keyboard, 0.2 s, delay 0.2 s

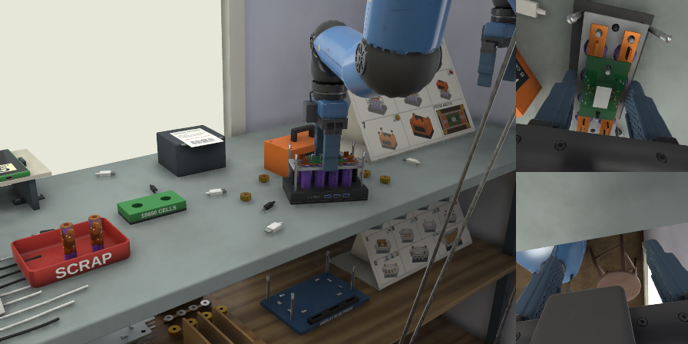R 541 228 1189, 0 100 0, 80 0 60, 94. L 132 343 966, 0 100 0, 14 0 -99, 53. Base. Camera 417, 0 36 93, 100 0 0

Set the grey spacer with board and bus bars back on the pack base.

L> z13
